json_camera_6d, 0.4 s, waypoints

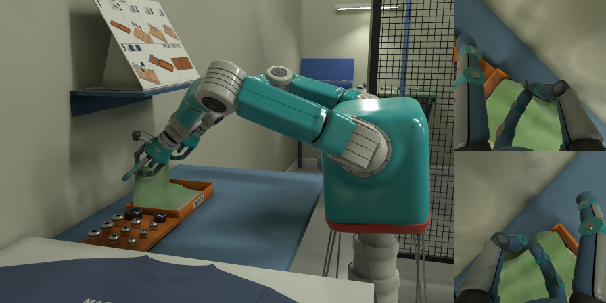R -191 12 1580, -67 64 37, 67 74 -6, 0, tips 0 -6 121, 75 0 122, 0 6 120, -75 0 122. L -258 57 1379, -66 65 37, -68 -73 6, 0, tips 0 7 121, 83 0 119, 0 -5 120, -76 0 122. Base. Camera 488, -1 -98 -22
{"right": {"position": [-0.191, 0.012, 1.580], "rotation": [0.311, -0.211, 0.927, 0.675, 0.736, -0.059], "gripper": 0.000, "thumb": [0.000, -0.006, 0.121], "index": [0.075, 0.000, 0.122], "middle": [0.000, 0.006, 0.120], "ring": [-0.075, 0.000, 0.122]}, "left": {"position": [-0.258, 0.057, 1.379], "rotation": [-0.312, 0.215, -0.925, -0.682, -0.729, 0.061], "gripper": 0.000, "thumb": [0.000, 0.007, 0.121], "index": [0.083, 0.000, 0.119], "middle": [0.000, -0.005, 0.120], "ring": [-0.076, 0.000, 0.122]}, "base": [0.000, 0.000, 0.000]}

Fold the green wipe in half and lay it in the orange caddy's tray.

{"right": {"position": [-0.194, 0.015, 1.582], "rotation": [0.310, -0.210, 0.927, 0.674, 0.736, -0.059], "gripper": 0.000, "thumb": [0.000, 0.003, 0.115], "index": [0.076, 0.000, 0.122], "middle": [0.000, -0.006, 0.112], "ring": [-0.075, 0.000, 0.122]}, "left": {"position": [-0.261, 0.060, 1.380], "rotation": [-0.313, 0.215, -0.925, -0.681, -0.730, 0.060], "gripper": 0.000, "thumb": [0.000, -0.002, 0.116], "index": [0.084, 0.000, 0.117], "middle": [0.000, 0.006, 0.112], "ring": [-0.076, 0.000, 0.122]}, "base": [0.000, 0.000, 0.000]}
